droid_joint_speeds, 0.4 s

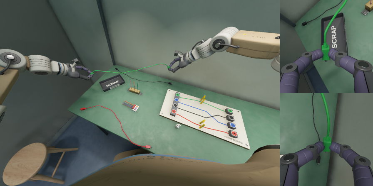R joints 101 47 -110 77 -40 10 147, 595 -315 973, 52 34 -78, 83 -42 36, 6, tips 0 -11 145, 0 12 146. L joints 66 31 -38 61 -68 -14 113, 618 221 973, 51 -51 -69, -85 -38 -36, 6, tips 0 11 146, 0 -12 146. Torso joints 507. Base. Camera 97 -13 1370, 61 -11 -78, -17 -99 0

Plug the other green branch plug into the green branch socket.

[0.00, 0.01, 0.00, 0.01, 0.00, 0.00, 0.00, 1.00, 0.000, 0.000, 0.000, 0.000, 0.000, 0.000, 0.00, 0.00, 0.00, 0.02, 0.00, -0.01, 0.01, 1.00, 0.000, 0.000, 0.000, 0.000, 0.000, 0.000, 0.000, -0.009, -0.024, -0.072]
